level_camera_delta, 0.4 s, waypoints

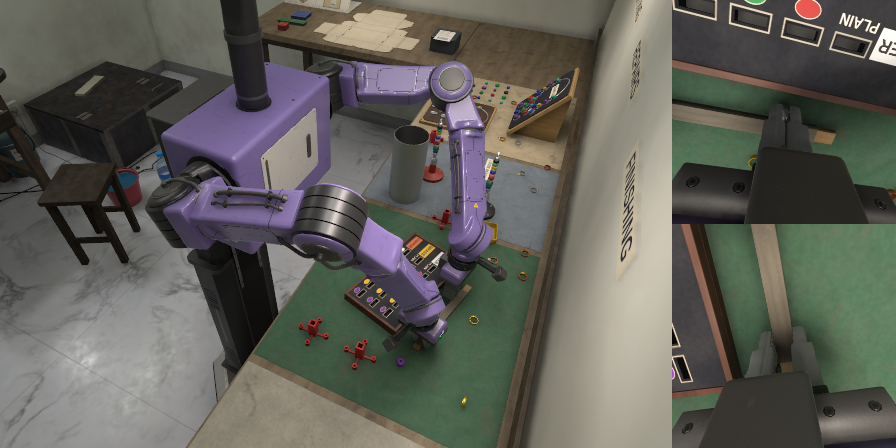R 194 913 545, 18 96 20, 75 0 -67, 19. L 278 904 667, -3 100 2, 65 0 76, 5. Base. Camera 930, -1 70 71, 100 1 0

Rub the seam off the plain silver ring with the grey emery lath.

R499501500500498501481 L498499498495500493495 B500500500
